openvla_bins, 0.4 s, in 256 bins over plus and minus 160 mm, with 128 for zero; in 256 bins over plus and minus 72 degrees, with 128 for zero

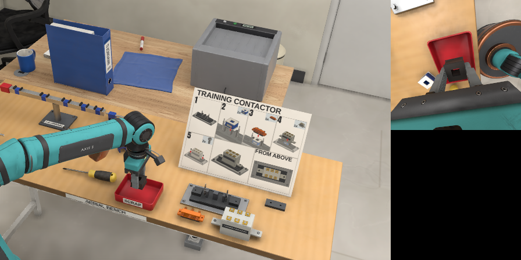R -190 167 1609, -6 78 63, -31 58 -75, 42. Camera 1230, 6 -78 -63

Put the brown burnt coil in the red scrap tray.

127 151 147 128 128 128 73
